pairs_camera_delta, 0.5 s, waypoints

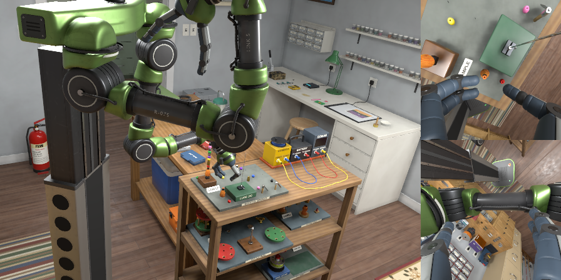R -81 -204 876, -43 78 45, 87 49 0, 126, tips 0 -75 145, 12 74 147, -12 74 147. L 76 178 1734, 5 86 50, 79 27 -56, 36, tips 0 27 130, 12 -26 131, -12 -26 131. Base. Camera 1884, 8 -90 -44

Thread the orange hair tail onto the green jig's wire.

R: position x=+0 y=+0 z=+0 thumb thumb_x=+0 thumb_y=+0 thumb_z=+0 | L: position x=-15 y=+37 z=+23 rotation rx=+1.5 ry=+0.1 rz=-0.9 grip=-1 thumb thumb_x=+0 thumb_y=+0 thumb_z=+0 index index_x=+0 index_y=+0 index_z=-1 middle middle_x=+0 middle_y=+0 middle_z=-1 | base forward=+0 left=+0 turn_left=+0.0
